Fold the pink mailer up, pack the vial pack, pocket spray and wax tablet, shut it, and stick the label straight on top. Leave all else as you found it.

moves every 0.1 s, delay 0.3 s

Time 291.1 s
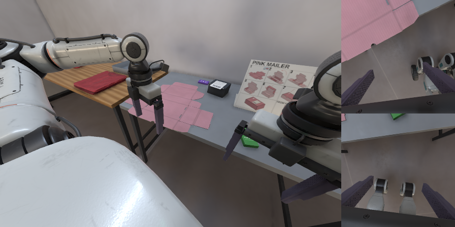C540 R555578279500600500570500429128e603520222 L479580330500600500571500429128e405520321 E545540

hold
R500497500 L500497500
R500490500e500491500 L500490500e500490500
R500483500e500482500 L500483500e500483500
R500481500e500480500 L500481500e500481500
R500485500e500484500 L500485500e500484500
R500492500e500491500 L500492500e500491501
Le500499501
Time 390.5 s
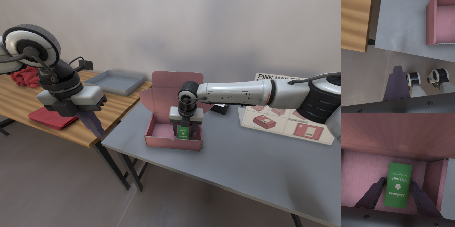C540 R517611340502598517599500489069e582529296 L441575310500600507600500500000e379516263 E500540

R500480500e500479500 L500480500e500479500
R500476500e501477500 L500476500e501477500
R500473500e501475499 L500473500e501476500
R500476500e501478500 L500476500e501478500
R500478500e500479500 L500478500e500479500
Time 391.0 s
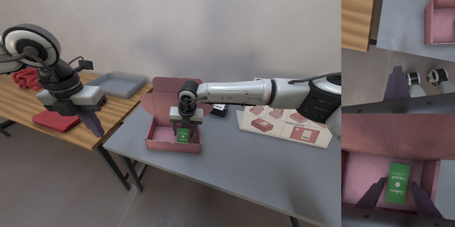C540 R517611340502598517599500489069e582530296 L441575310500600507600500500000e379517263 E500540

R500480500e500479500 L500480500e500479500
R500480500e500479500 L500480500e500479500
R500480500e501479500 L500480500e500479500
R500479500e501478500 L500478500e500479500
R500479500e501479500 L500479500e500479500
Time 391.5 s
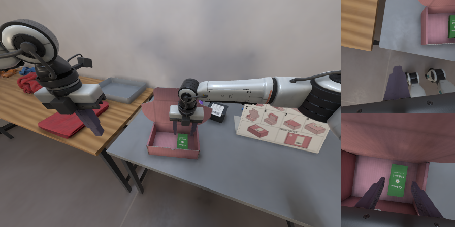C540 R517609340502598517599500489069e582529295 L441574310500600507600500500000e380517263 E500540

R500482500e500480500 L500482500e500480500
R500489500e500485500 L500489500e500484500
R500496500 L500496500
hold
hold
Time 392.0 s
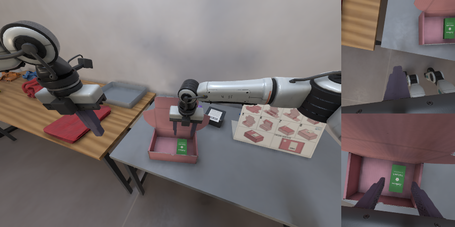C540 R517610340502598517599500489069e582529296 L441575310500600507600500500000e379517263 E500540

hold
hold
R512483490499499500509
R524467481498498500500
R528461477498497501500
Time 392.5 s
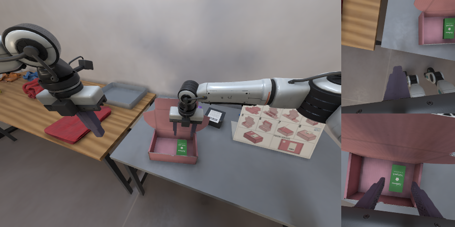C540 R517611340502598517599500489069e582529296 L441575310500600507600500500000e379516263 E500540

R528462477497497500500
R528462477497498500500
R528462477497498500500
R528462477497497499500
R528461477496497499500e524484478
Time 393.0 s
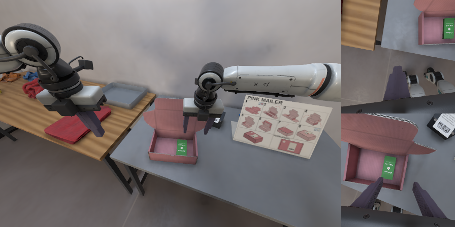C540 R530593330500599514600501494078e595521289 L441575310501600507600499500000e379516263 E500540

R528461477496498499500e522484477
R528462477497498500500
R528462477497498500500
R526464479497498499500
R516478486498498499500
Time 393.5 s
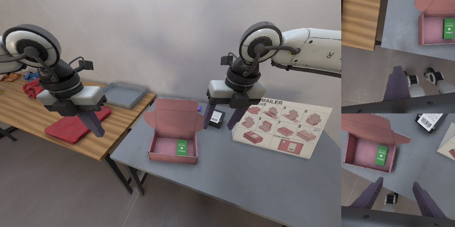C540 R545573318500600510600501498078e610513277 L441576310501600507600499500000e379516263 E500540

hold
hold
hold
hold
B501500504
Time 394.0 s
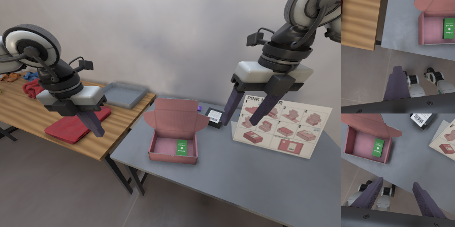C540 R554561310499600507600501501078e617511268 L441575310501600507600499500000e379516263 E500540

B504500512
B507500522
L499500500 B509500530
L499500500 B511500538
B514501545
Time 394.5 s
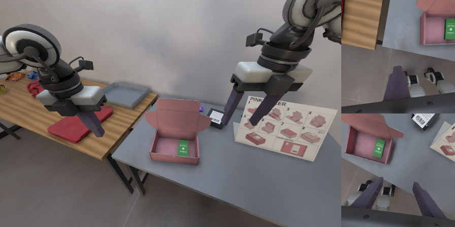C540 R554561310499600507600500501078e617511267 L441575310500600507600500500000e380516263 E500540

L499500500 B516501553
R499500501 B518501559
B519501565
B521501569
R499500501 B522502573
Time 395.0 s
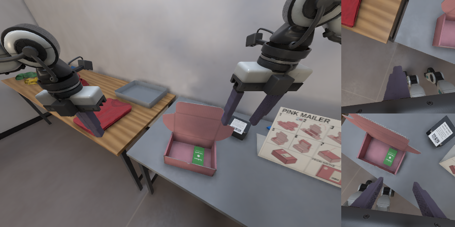C540 R554561310500600507600500501078e618511265 L440575310500600507600500500000e380516264 E500540

R499500501 L499501500 B523502577
B523502579
B524502580
B524502580
B524501580
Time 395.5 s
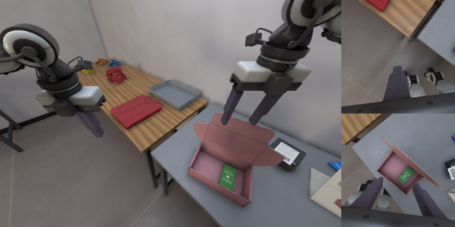C540 R553561311500600507600500501078e618510264 L440575310501600507600499500000e381516264 E500540

B523501578
B523502576
B522502572
B520501567
B518501562
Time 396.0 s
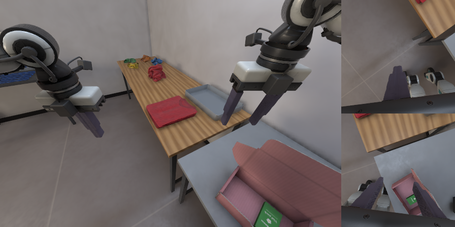C540 R553561311500600507600500501078e618510264 L440575310501600507600499500000e380516264 E500540

L501499499 B517501556
B515501550
B513500542
R501500499 L501500500 B510500534
B508500526
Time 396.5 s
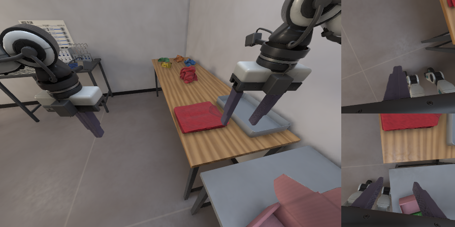C540 R553561311500600507600500501078e618510266 L440575310501600507600499500000e380516264 E500540

B505500518
R501500500 L501500501 B502500509
B496500506
B484500512
B469499524
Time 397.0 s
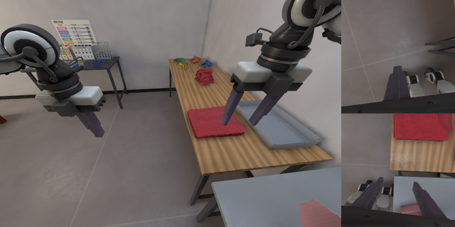C540 R554561310500600507600500501078e617511268 L441576310501600507600499500000e379516262 E500540

R498498497 L498499496 B456499536
B448498543
L499499499 B444498546
B446498545
B452498540
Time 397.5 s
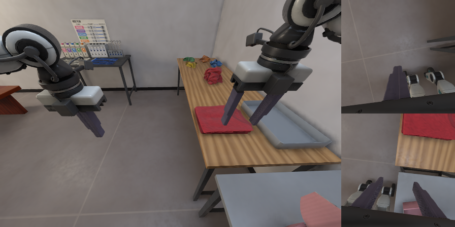C540 R554561310500600507600500501078e617511269 L441576310500600507600500500000e379516262 E500540

B462498531
B476499520
R501501502 B490500508
L501501503 B498500495
R501501502 B499500481
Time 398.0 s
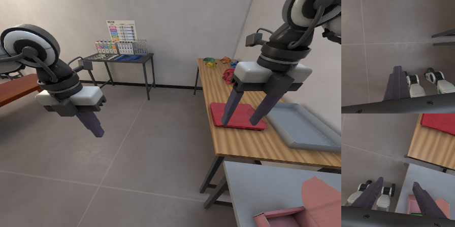C540 R554561311500600507600500501078e617511270 L441575310501600508600499500000e380516265 E500540

B496500468
L502499499 B493501457
R501500498 B491501447
B489500439
R501500500 B488500432
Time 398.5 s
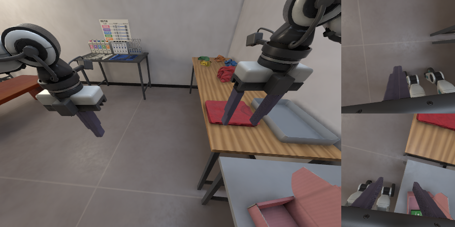C540 R554561310500600507600500501078e616511271 L441575310501600507600499500000e378516261 E500540

L501500500 B488501428
B487501426
B487501426
B488501428
B490501433
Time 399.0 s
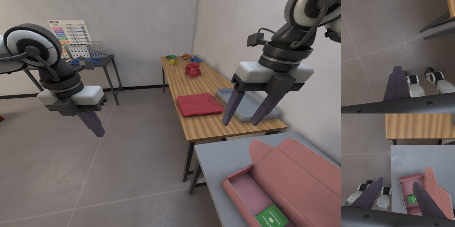C540 R554561310499600507600501501078e615511272 L441575311500600507600500500000e378516260 E500540

B491500440
B492500449
B493500459
L499500499 B495500470
B497500483
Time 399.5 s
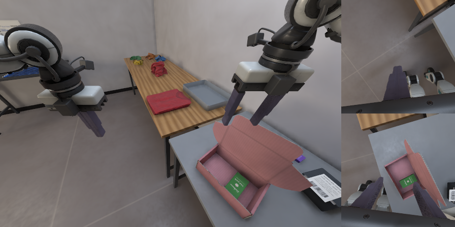C540 R554561310499600507600501501078e616511271 L441575311500600507600500500000e379516261 E500540

R498500501 L499500500
L499500500
hold
hold
hold
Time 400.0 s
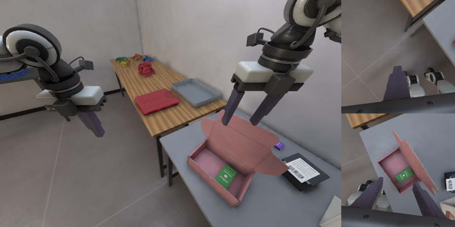C540 R554561310499600507600500501078e617511269 L441575310500600507600500500000e379516263 E500540

E495500
E476500
E445500
E411500
E384500
E369500
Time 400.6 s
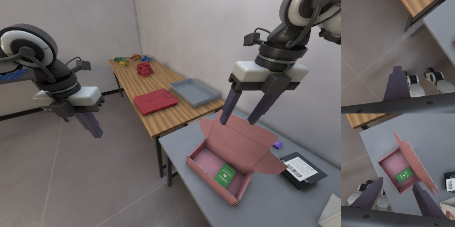C540 R551561312499600507600500504078e616511272 L438575309500600507600500503000e378516259 E498540

E367500
E380500
E407500
E443500
hold
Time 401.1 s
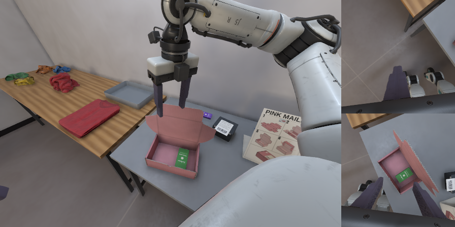C540 R494561325496600505581500559078e570511328 L403575259496600506581500559000e381516184 E464540

hold
hold
hold
hold
hold
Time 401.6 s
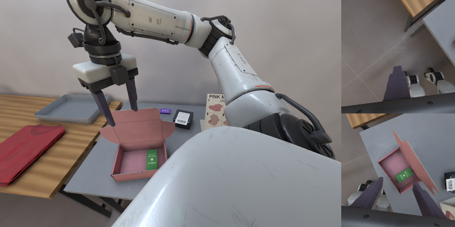C540 R462561317494600504557500582078e533511345 L397575225494600504558500582000e401516147 E445540

R516501517501508501500
R532502535502515502500
R539503542502518502500
R539503541503518501500
R538502540503518501500
R538502541503518501500e540517495
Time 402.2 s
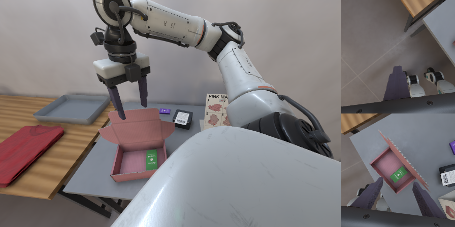C540 R471562327493600506568500573078e541514346 L397575225495600504557499582000e401516147 E445540

R537505542503518501500e536516493
R535507542503518501500e532516492
R532510542503518500500
R529514542503519500500
R526519543503520500500
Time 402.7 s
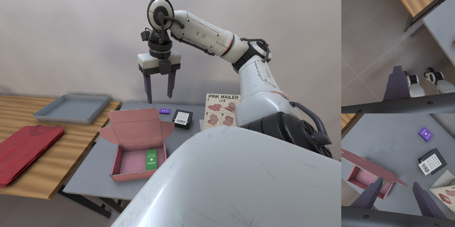C540 R492564350493599513589500545078e564524345 L397575225495600505557499582000e401516147 E445540

R523522544503520500500
R521525545503520499500
R519527545503521499500
R518528545503521500500
R518528545503521500500
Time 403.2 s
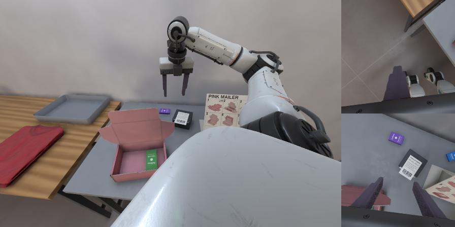C540 R507573374498598519600500510078e575532341 L397575225494600505557499582000e401516147 E445540

R518528544503521500500
R518529543503520500500
R519532539503519500500
R520534535503519500500
R522537530502518500500
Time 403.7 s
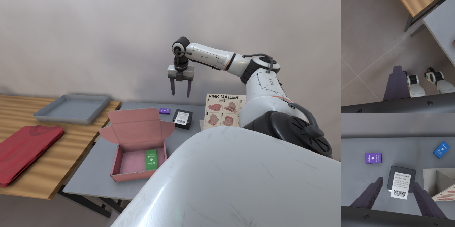C540 R519591400509597521594499466078e573534342 L397575225494600505557499582000e401516147 E445540

R523541525501517500500e489501504
R525543521501516500500e489503504
R525544519501516501500e487506504
R526543517500516501500e484508506
R528538516500514501500
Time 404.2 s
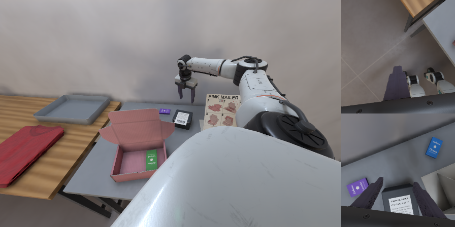C540 R532612416516597519577499436078e567536345 L397576225494600505557499582000e401516147 E445540

R532529511501511501500
R536520506501508500500
R540511501500504500500
R542505498500502501500
R544502497500502501500
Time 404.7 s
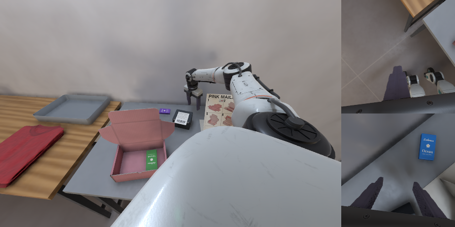C540 R549630423520597514560500420078e562540347 L397575225494600504557500582000e401516147 E445540

R544502496
R544502497500501500500
R541502497
R525501498500501500500
R509500499
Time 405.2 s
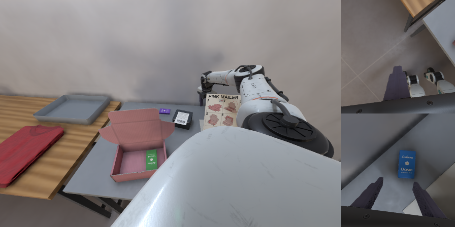C540 R571632421519597513557500418078e571541344 L397575225495600504557499582000e401516147 E445540

R500500500
hold
hold
hold
R499512502500496500494
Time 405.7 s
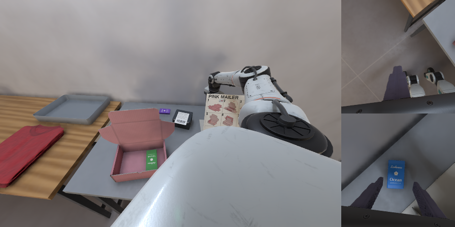C540 R580632421519597513556500417078e575541342 L397575225495600504557500582000e401516147 E445540

R498524504500493500500
R498525503500495500500
R499519501
R500510500
hold
hold
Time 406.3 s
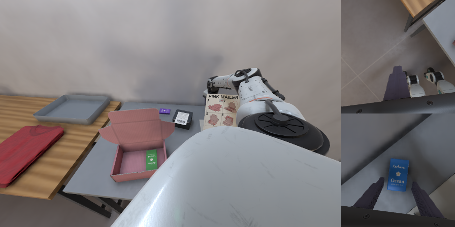C540 R579641422518597514562500421072e569545344 L397575225494600504557500582000e401516147 E445540

R500500500500499500470
hold
hold
hold
hold
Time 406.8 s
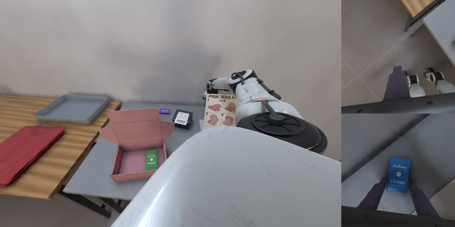C540 R579643422518597514562500422052e569545344 L397575225494600504557500582000e401516147 E445540

hold
R494483500500503500500
R486468501500505500500
R470473502500504500500
R456488502
R448495503500499499500
R448495502e477497510
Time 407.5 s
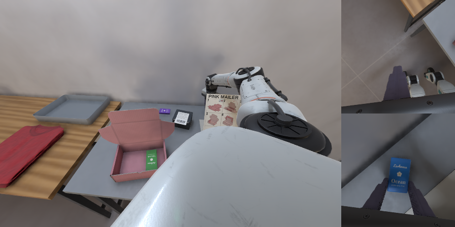C540 R575634422518597514559501419051e571542343 L397575225494600504557500582000e401516147 E445540

R451491499500498500500e480493508
R454485495501496500500e491493503
R461477488501495500500e505491500
R467470483500494500500
R470465479500492500500
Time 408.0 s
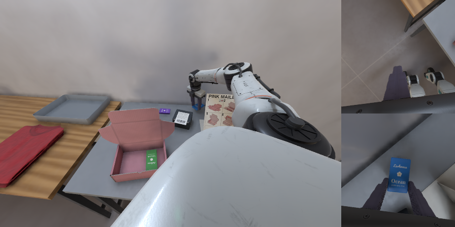C540 R548629422519597514560500420051e562539347 L397575225494600504557500582000e401516147 E445540

R471463477500492499500
R472462477499492499500
R473462477499492500500
R474464474499491500500
R476468470499491500500
